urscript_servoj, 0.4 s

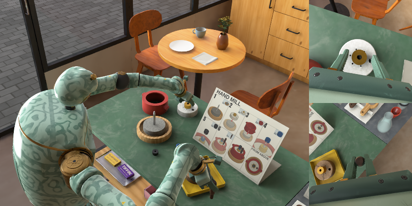R joints 108 64 -88 113 -143 95 33, 580 -339 990, 54 -12 -83, -20 -98 1, 21. L joints 90 30 -86 45 74 -67 -107, 761 382 833, 50 27 -82, 49 -87 0, 60. Torso joints 238. Base. Camera 115 -1107 2034, 23 77 -60, 96 -29 0
servoj([1.8818, 1.1255, -1.5300, 1.9717, -2.4974, 1.6625, 0.5731]) # right
rq_move(207) # right
servoj([1.5641, 0.5165, -1.4994, 0.7767, 1.3002, -1.1742, -1.8698]) # left
rq_move(115) # left
set_torso([0.238])
set_base([0.000, 0.000, 0.0000])

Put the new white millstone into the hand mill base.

rq_move(255) # right
servoj([1.5312, 0.4949, -1.5003, 0.7317, 1.2762, -1.1228, -1.8891]) # left
set_base([0.000, 0.000, -0.0003])
